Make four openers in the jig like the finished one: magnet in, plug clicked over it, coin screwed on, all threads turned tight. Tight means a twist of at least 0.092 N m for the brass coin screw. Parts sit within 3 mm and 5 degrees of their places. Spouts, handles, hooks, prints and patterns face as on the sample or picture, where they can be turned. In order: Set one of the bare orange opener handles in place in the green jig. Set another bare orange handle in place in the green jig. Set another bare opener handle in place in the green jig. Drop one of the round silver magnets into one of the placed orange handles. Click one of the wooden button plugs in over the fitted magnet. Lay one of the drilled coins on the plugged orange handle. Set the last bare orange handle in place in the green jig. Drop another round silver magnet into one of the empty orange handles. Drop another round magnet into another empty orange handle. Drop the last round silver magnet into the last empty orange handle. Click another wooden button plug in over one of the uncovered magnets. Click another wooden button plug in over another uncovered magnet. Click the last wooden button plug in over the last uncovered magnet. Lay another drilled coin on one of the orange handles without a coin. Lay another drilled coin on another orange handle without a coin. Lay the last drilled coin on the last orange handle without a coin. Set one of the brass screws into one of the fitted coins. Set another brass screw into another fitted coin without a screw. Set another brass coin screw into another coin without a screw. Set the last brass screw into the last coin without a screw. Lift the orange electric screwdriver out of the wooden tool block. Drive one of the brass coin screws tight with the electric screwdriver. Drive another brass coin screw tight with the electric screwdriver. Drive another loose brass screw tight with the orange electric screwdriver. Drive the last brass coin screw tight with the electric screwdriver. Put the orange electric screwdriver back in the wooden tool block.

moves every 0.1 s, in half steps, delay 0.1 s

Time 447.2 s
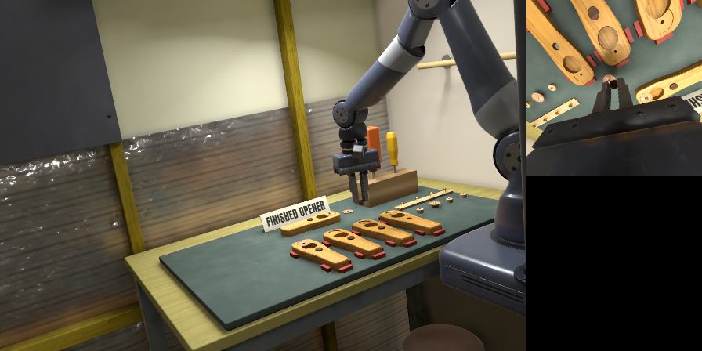C511 R555583554500600500403500478015e596469511

R594494443
R584500450
R572502457
R545510473
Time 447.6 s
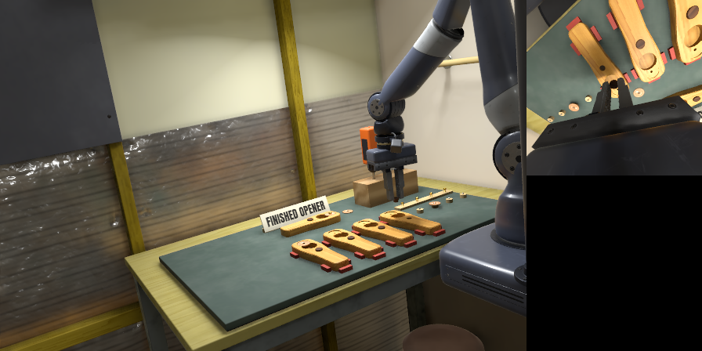C511 R574582542500600500403500478015e610462499

R520516489
R507512498
hold
hold
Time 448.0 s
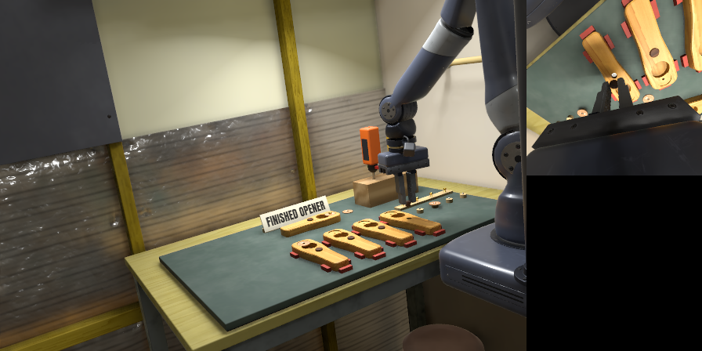C511 R579585539501600500403501478015e613462497

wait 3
R500506500
R500516500
R502528501
R502536501
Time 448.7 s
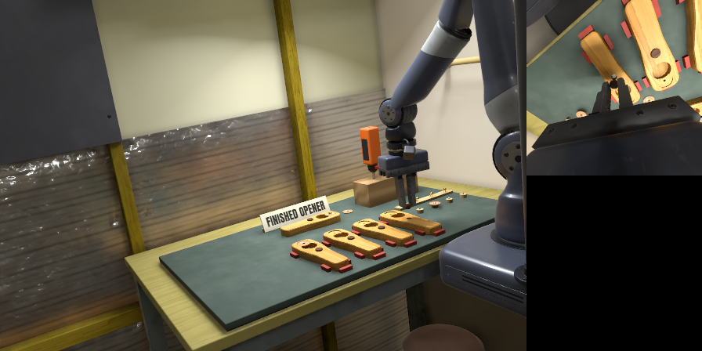C511 R578587539501600500403501478015e611462499

R502530501
R501518498500500500490
R502512499
R502508501
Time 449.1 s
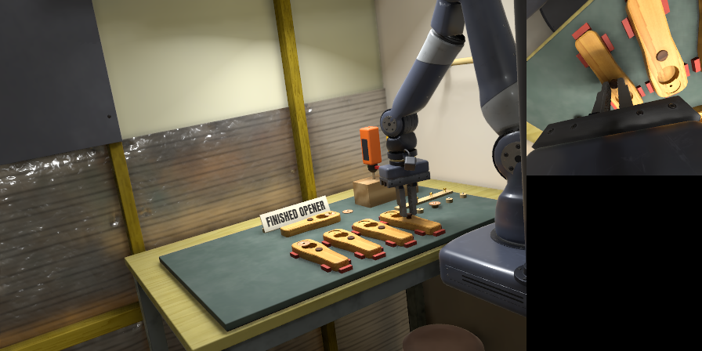C511 R578593539501600500403501478015e607464504

R502510501
R500514500
R500514500
R500514500
